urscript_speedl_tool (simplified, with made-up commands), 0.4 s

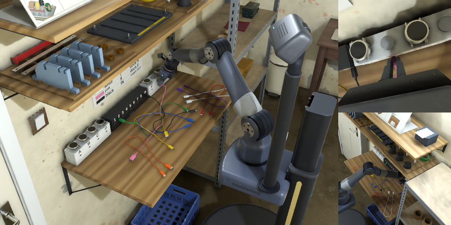R -62 1113 1745, -37 90 22, 50 0 86, 12. Base. Camera 2085, -1 60 80, 100 1 0

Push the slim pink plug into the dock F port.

speedl(in_tool([-0.007, 0.000, -0.002, 0.00, 0.00, 0.00]), a=5)
rq_move(255)
set_base([0.001, 0.000, 0.002])
